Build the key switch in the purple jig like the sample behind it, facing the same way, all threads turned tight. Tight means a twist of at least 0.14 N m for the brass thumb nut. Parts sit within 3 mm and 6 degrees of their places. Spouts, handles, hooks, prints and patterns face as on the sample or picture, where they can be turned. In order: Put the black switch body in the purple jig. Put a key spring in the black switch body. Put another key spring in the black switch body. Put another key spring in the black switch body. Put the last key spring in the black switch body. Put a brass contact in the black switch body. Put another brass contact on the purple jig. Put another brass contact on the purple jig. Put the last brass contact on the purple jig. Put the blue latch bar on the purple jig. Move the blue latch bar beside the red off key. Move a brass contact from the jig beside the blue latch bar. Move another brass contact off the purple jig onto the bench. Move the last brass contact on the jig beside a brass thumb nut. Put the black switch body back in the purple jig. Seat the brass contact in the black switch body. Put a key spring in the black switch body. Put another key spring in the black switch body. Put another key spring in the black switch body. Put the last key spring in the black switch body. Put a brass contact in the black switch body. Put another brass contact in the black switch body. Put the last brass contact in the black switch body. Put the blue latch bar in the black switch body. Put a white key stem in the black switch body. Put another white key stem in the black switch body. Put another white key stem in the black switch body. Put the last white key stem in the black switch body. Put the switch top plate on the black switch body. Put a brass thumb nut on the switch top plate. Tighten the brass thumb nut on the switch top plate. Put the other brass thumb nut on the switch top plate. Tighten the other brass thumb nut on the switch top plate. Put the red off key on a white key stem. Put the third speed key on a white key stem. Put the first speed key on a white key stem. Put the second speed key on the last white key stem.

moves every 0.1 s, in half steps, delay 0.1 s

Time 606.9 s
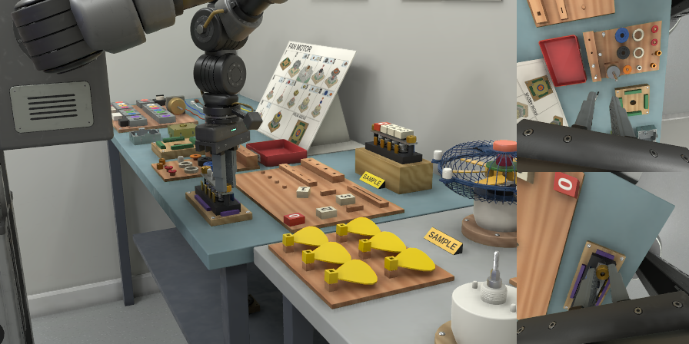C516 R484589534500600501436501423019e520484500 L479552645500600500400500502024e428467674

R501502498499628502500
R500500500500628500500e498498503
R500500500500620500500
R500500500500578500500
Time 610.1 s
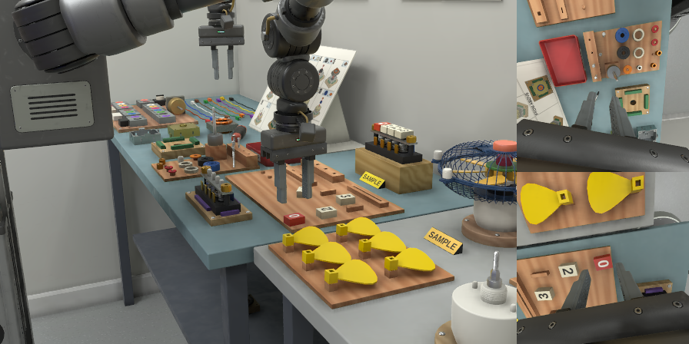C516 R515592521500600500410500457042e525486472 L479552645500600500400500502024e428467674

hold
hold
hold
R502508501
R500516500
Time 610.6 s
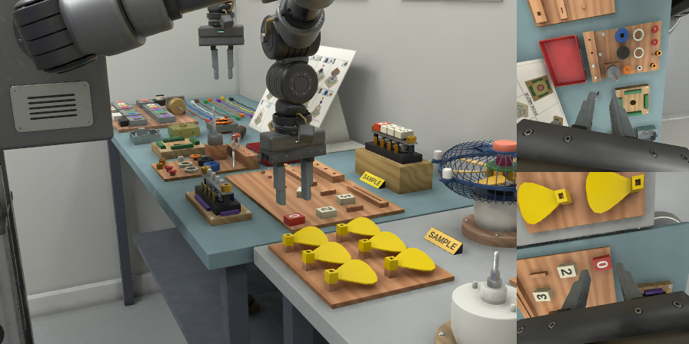C516 R515592521500600500410500457042e525486472 L479552645500600500400500502024e428467674

R500528500
R499534502
R499536502
R500532500
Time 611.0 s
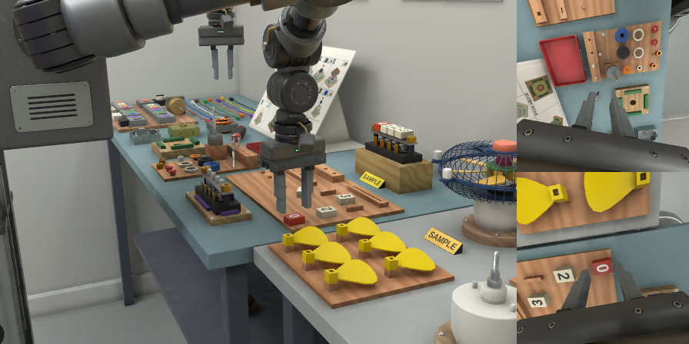C516 R515597521500600500410500457042e526490473 L479552645500600500400500502024e428467674

R498522499e505530496
R498512499e506528487
hold
hold
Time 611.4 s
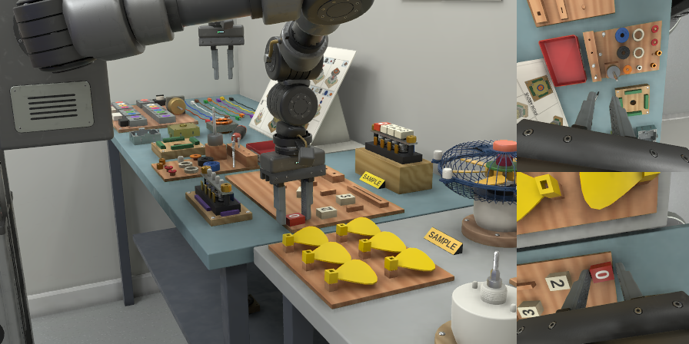C516 R515602521500600500410500457042e527496473 L479552645500600500400500502024e428467674

hold
R500500500500500500460
R500500500500500500460
R500500500500500500460
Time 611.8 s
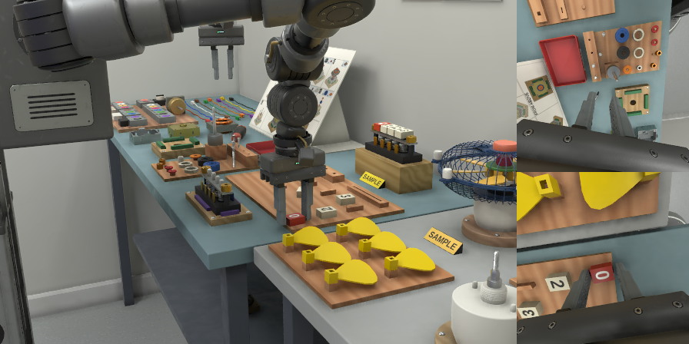C516 R515602521500600500410500457041e527497472 L479552645500600500400500502024e428466674

hold
hold
hold
R500492500
R500482500
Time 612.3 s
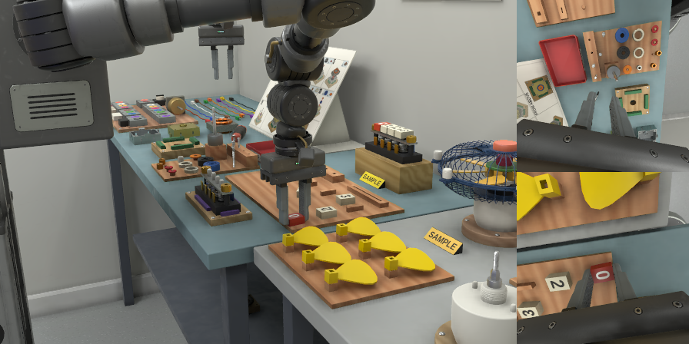C516 R515602521500600500410500457031e527497473 L479552645500600500400500502024e428466674

R500458500
R497436501
R488418509500502500500
R475416522e483432516
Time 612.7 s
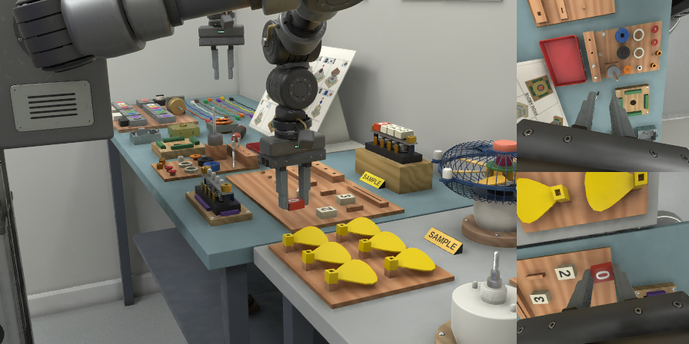C516 R515592521500600500410500457031e526491471 L479552645500600500400500502024e428466674

R450436547500502500500e483444551
R428460568499504502500
R410480586499506502500
R404492592500506500500
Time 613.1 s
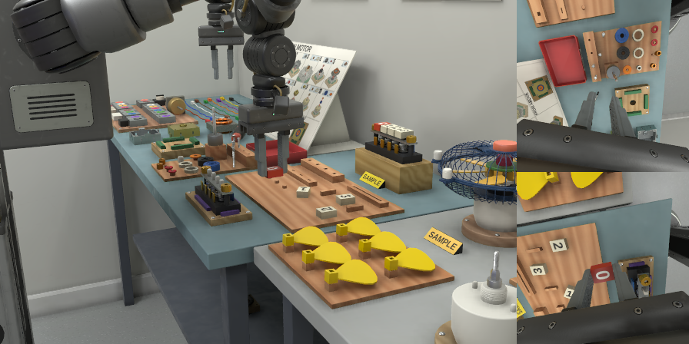C516 R504580531500600500409500459031e523480480 L479552645500600500400500502024e428467674

R402500592500506500500
R402504592500506500500e460502628
R408510585500506500500e453506619
R419514575502504501500
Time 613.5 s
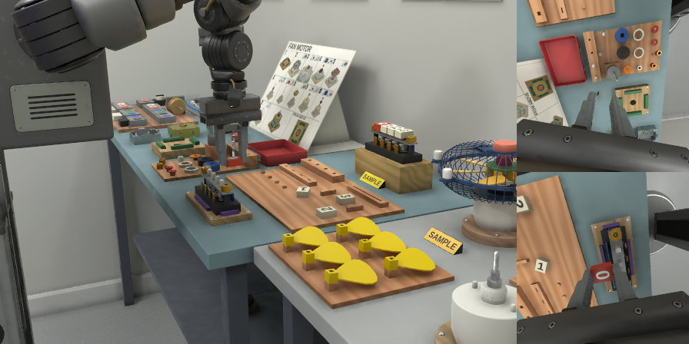C516 R485581550500600499407500463031e517480505 L479552645500600500400500502024e428466674

R444516553502504501500
R469514532
R487510511
R496504502
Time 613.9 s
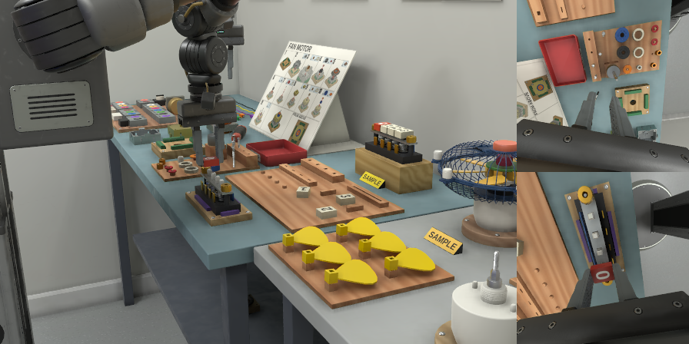C516 R474584560500600500406500465031e510483520 L479552645500600500400500502024e428467674

hold
hold
hold
R500504500
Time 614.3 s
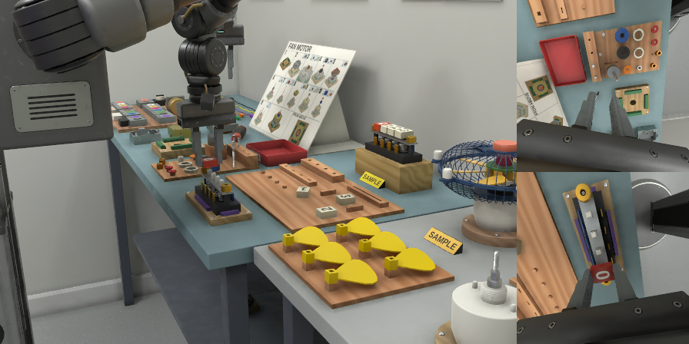C516 R474584560500600500406500465031e510484521 L479552645500600500400500502024e428467674

R500508500
R500512500
R500514500
R500516500
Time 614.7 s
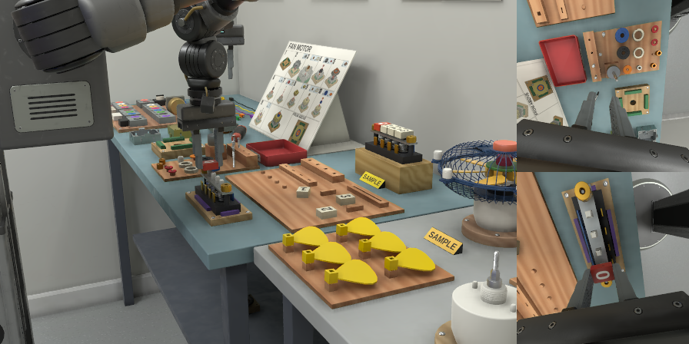C516 R474586560500600500406500465031e510485521 L479552645500600500400500502024e428467674

R498516499
R499518497
R501522498
R500522500
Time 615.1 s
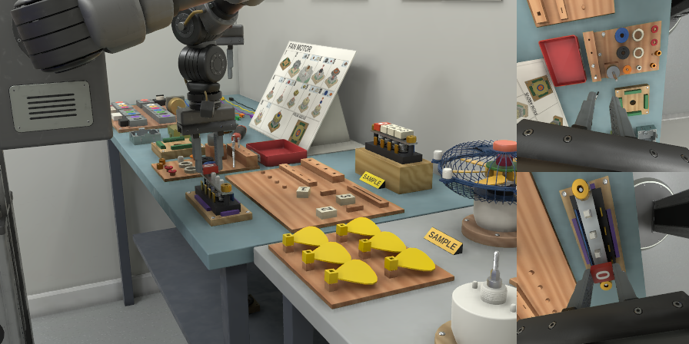C516 R474588560500600500406500465031e510487522 L479552645500600500400500502024e428467674

R500520500
hold
hold
hold
R501510498501500503510
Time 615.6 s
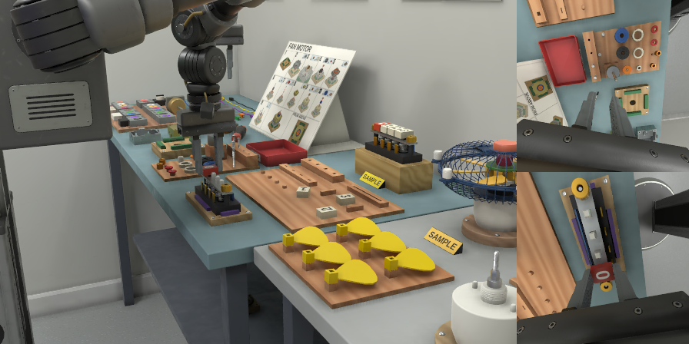C516 R474588560501600500406501465031e510488522 L479552645500600500400500502024e428467674

R501502498501500503505
R501500498
R500498500500500500500
hold
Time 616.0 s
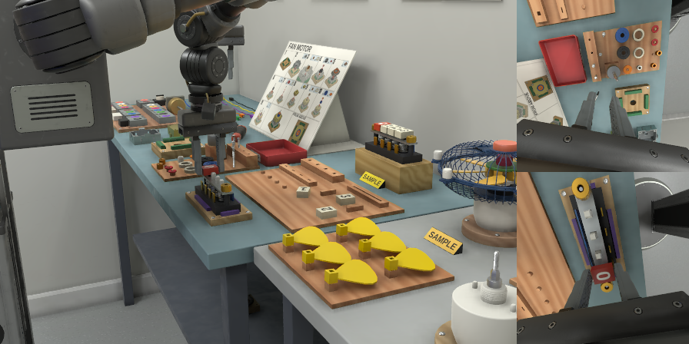C516 R474588560499600500406500465036e511488522 L479552645500600500400500502024e428467674

hold
R500500500
hold
hold
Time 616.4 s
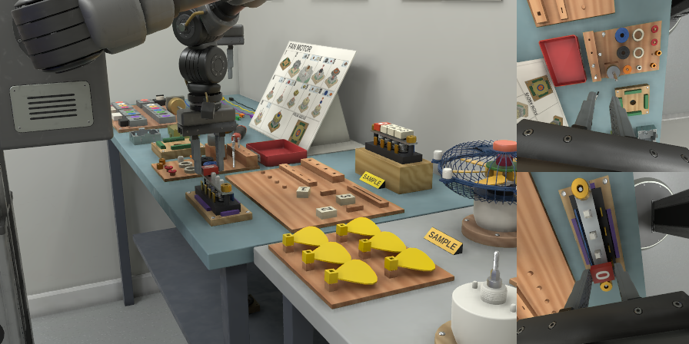C516 R474588560500600500406500465036e511488522 L479552645500600500400500502024e428467674

hold
hold
R500494500
R500484500
R503464499
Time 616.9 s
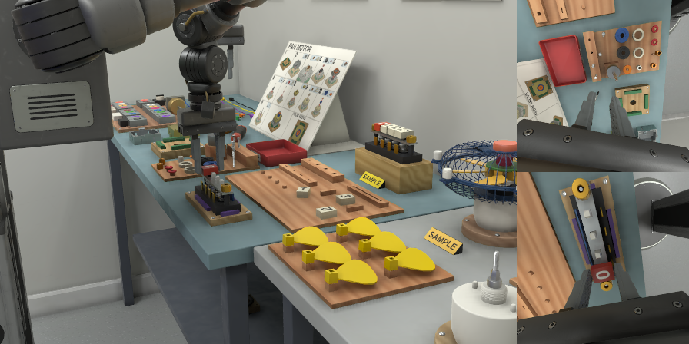C516 R474587560500600500406500465036e511488522 L479552645500600500400500502024e428467674

R511446497e495450481
R536442491500502500500
R562448486500502500506
R593468482500504500500
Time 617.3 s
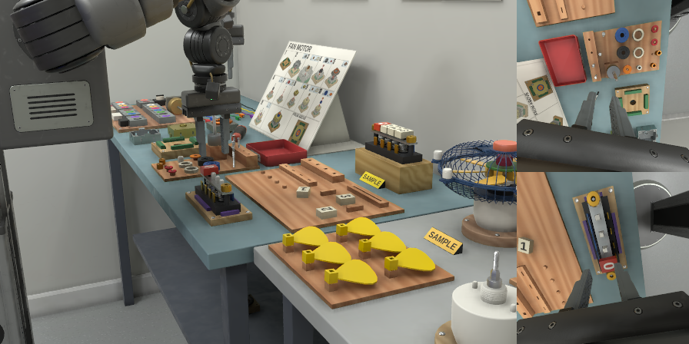C516 R479577559500600500406500466036e511479517 L479552645500600500400500502024e428467674

R613488475
R623506474500504500500
R623516474500504500500e525510443
R625518476
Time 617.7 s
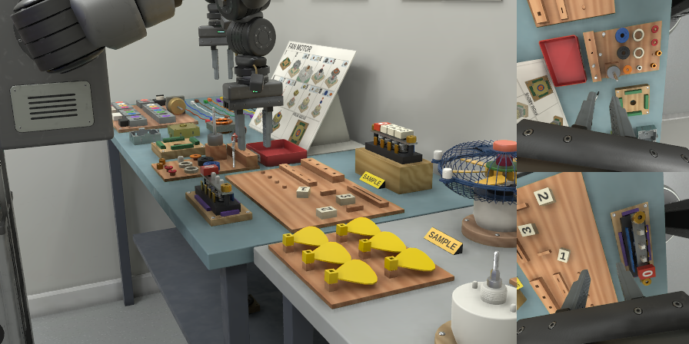C516 R501575555499600500405500468042e517478503 L479552645500600500400500502024e428467674

R625518476499504497500
R623518474
R619522474500504500500
R607526478500504500500
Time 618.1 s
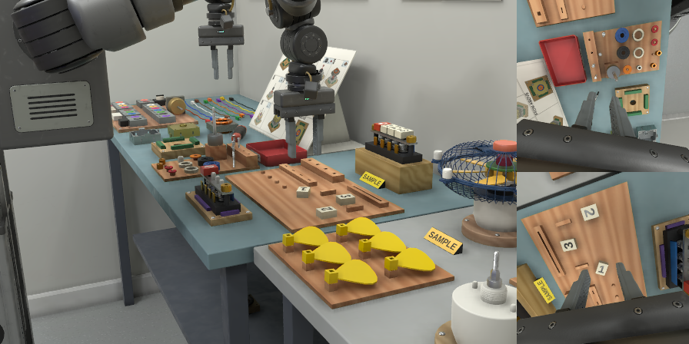C516 R526579550500600500405500470042e521481495 L479552645500600500400500502024e428467674

R588532483
R560542490e505530510
R534550495
R513546498
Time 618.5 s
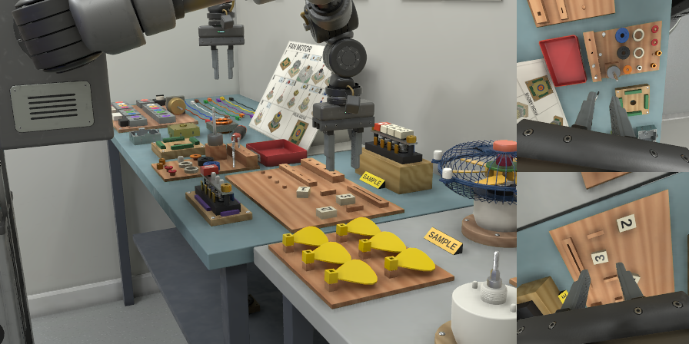C516 R542586546499600500404499472042e523487494 L479552645500600500400500502024e428467674

R503532499
R500516500
R497506501
hold
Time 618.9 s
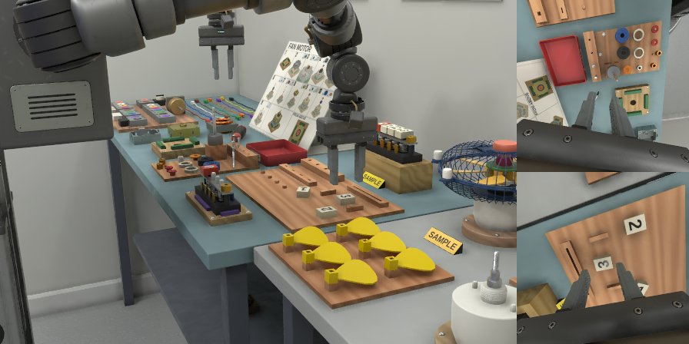C516 R543592546500600500404500472042e523492495 L479552645500600500400500502024e428467674

hold
hold
R500508500
R500516500
R500528500
